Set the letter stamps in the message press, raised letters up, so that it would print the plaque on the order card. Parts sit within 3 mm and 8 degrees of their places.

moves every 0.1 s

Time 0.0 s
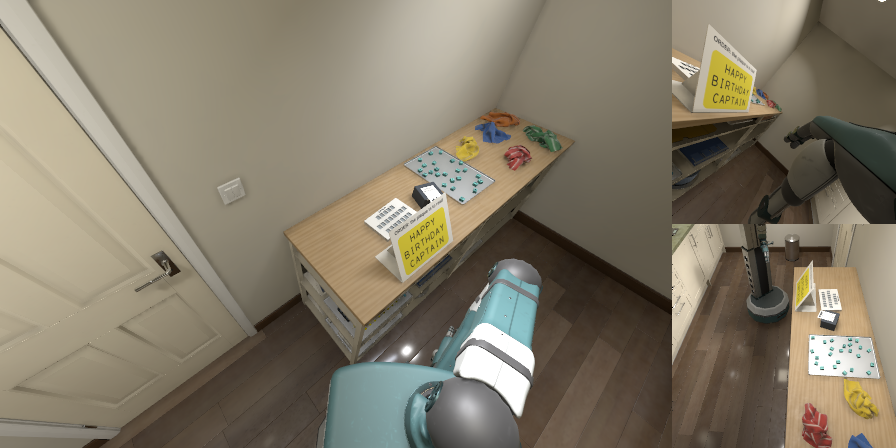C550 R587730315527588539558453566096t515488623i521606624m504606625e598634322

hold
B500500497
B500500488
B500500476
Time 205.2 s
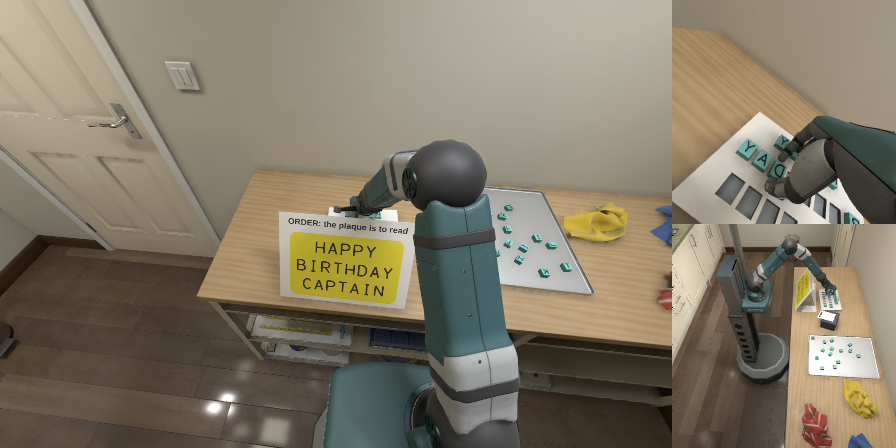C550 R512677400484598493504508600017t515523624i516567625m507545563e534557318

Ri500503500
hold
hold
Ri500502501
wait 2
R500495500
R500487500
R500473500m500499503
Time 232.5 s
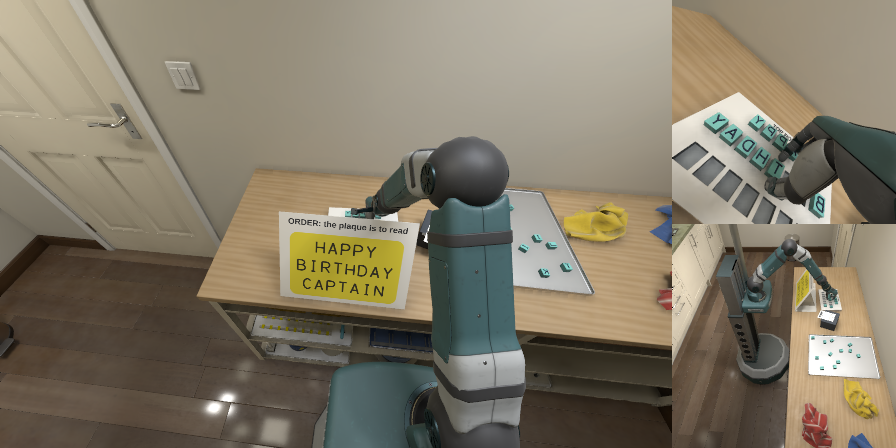C550 R526676400491599493504507600017t515524624i515568625m506544564e540555317

Rm500498508
Rm500499507
Rm500500505
Rm500500502
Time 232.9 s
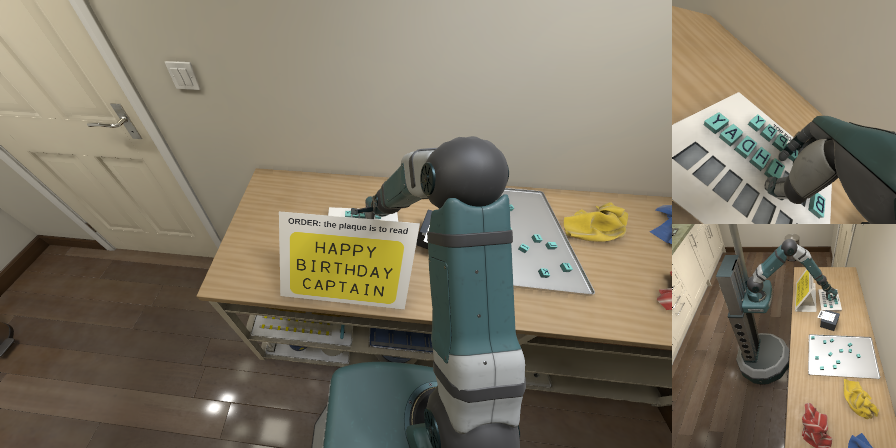C550 R526676400491599493504507600016t515525624i515569625m506543572e540555317

Rm500500502
Rm500501502
hold
R500499500
R500495500
R500490500
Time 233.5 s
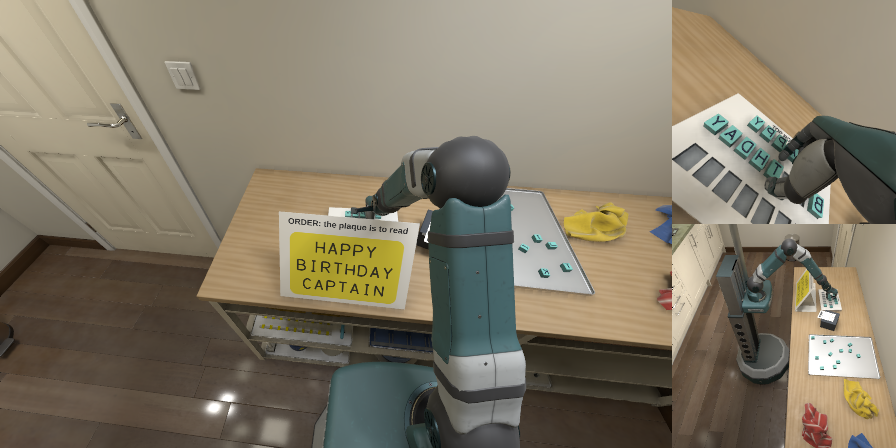C550 R526675400491599493504507600017t515525624i515569625m506544574e540555317

R501483500
R505479502
R519480511500502499500
R534484519499503497500
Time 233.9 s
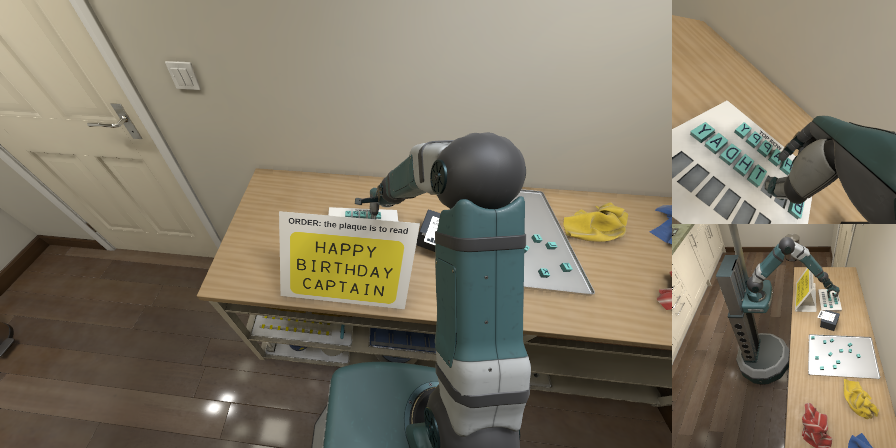C550 R532667403492599493505507600017t515525624i515569625m506544574e542552314

R551486527498504496500
R563485530498504495500
R570486528498504495500
R573488525498504495500
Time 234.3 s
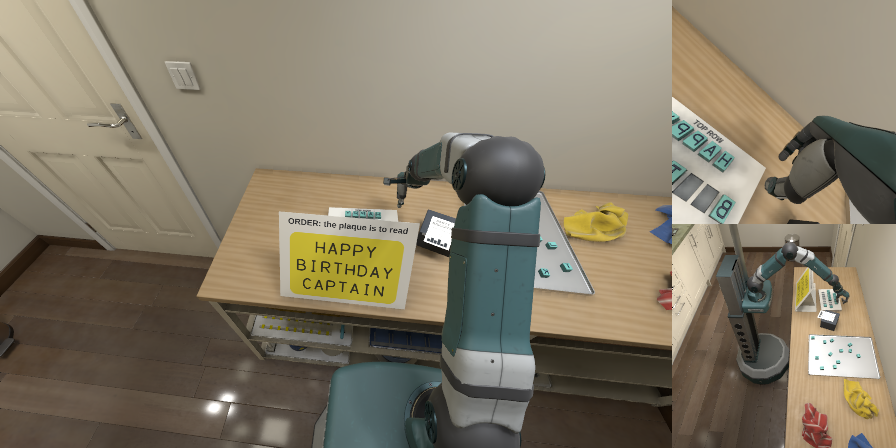C550 R557662414498599490511510599017t515525624i515569625m506544574e550555317

R573492520498504495500
R573495516498503495500
R574498512497503495500
R575500508497503496500
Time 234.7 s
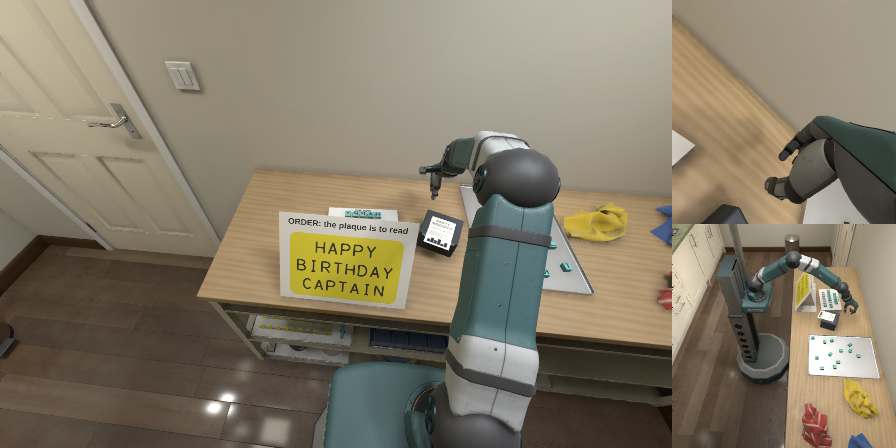C550 R587660420503599486517513598017t515525624i515569625m506544574e562563322

R575503504497503496500
R574506499498503496500
R575510494497503496500
R576512490497503496500
